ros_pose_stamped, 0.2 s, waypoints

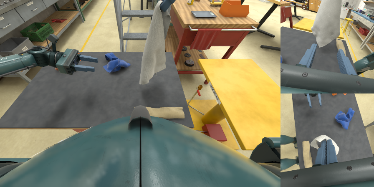R 489 -71 1203, 14 58 -81, 99 0 17, 2. L 474 207 999, 1 -98 -18, -100 -1 0, 50. Base. Head 0 54. Camera 102 0 1299, 58 0 -81, 0 -100 0
right_pose: {position: {x: 0.4886, y: -0.0710, z: 1.2025}, orientation: {x: -0.652, y: -0.691, z: -0.270, w: 0.157}}
right_gripper: {position: 0.0019}
left_pose: {position: {x: 0.4739, y: 0.2073, z: 0.9989}, orientation: {x: 0.546, y: -0.542, z: 0.454, w: 0.449}}
left_gripper: {position: 0.0504}
base: {forward: 0.0000, left: 0.0000, turn_left: 0.000}
head: {pan: 0.001, tilt: 0.950}

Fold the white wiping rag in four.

right_pose: {position: {x: 0.4886, y: -0.0710, z: 1.2026}, orientation: {x: -0.653, y: -0.690, z: -0.270, w: 0.157}}
right_gripper: {position: 0.0000}
base: {forward: 0.0000, left: 0.0001, turn_left: 0.000}
